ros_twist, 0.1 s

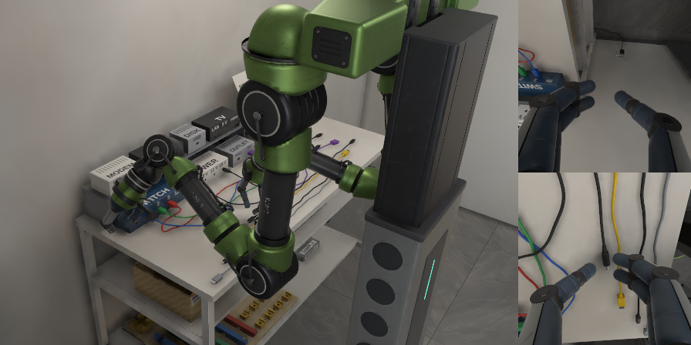R 405 -152 832, 1 9 -100, -100 4 -1, 21, tips 0 -19 146, 12 18 147, -12 18 147. L 493 275 971, 43 -1 -90, 1 100 0, 24, tips 0 21 145, 12 -20 147, -12 -20 147. Base. Camera -386 951 1764, 49 -70 -51, -81 -59 3

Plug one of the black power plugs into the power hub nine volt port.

right_twist: {linear: {x: 0.001, y: 0.008, z: -0.071}, angular: {x: -0.03, y: -0.03, z: 0.09}}
right_gripper: {position: 0.021}
right_thumb: {thumb_x: 0.000, thumb_y: 0.000, thumb_z: 0.000}
right_index: {index_x: 0.000, index_y: 0.000, index_z: 0.000}
right_middle: {middle_x: 0.000, middle_y: 0.000, middle_z: 0.000}
left_twist: {linear: {x: 0.000, y: 0.000, z: 0.000}, angular: {x: 0.00, y: 0.00, z: 0.00}}
left_gripper: {position: 0.024}
left_thumb: {thumb_x: 0.000, thumb_y: 0.000, thumb_z: 0.000}
left_index: {index_x: 0.000, index_y: 0.000, index_z: 0.000}
left_middle: {middle_x: 0.000, middle_y: 0.000, middle_z: 0.000}
cmd_vel: {linear: {x: 0.000, y: 0.000}, angular: {z: 0.00}}
